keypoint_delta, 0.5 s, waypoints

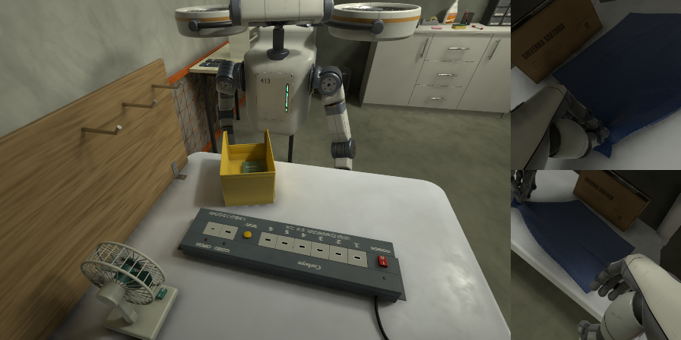R -82 845 767, 17 97 -17, -3 -17 -99, 42, tips 15 18 124, 21 76 125, 4 75 125, -12 76 122, -28 78 109. L 168 890 547, -20 98 3, 62 11 78, 0, tips 13 -46 124, 22 -48 125, 1 -53 126, -13 -47 122, -27 -49 110. Camera 1259, -2 62 78, 100 3 0

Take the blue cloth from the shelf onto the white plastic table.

R508523400494499507496505515t500500500i500500500r500500500l500500500 L500500500t507467480i497519491m503512493l500499500
